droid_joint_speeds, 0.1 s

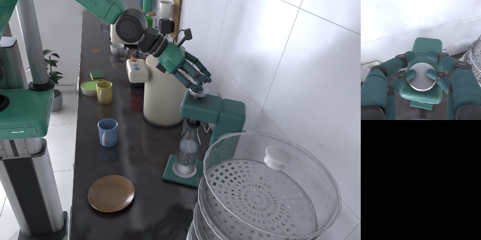R joints -73 25 98 1 0 89, 260 652 1270, 25 81 -53, 96 -29 0, 17, tips 18 -17 147, 18 16 146, -18 17 147, -18 -17 147. Torso joints 906. Camera 901 359 1622, -76 29 -58, 27 96 12

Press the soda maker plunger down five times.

[0.01, 0.06, 0.07, -0.13, -0.12, 0.13, 0.86, 0.000, 0.000, 0.000, 0.000, 0.000, 0.000, 0.000, 0.000, 0.000, 0.000, 0.000, 0.000, 0.000]
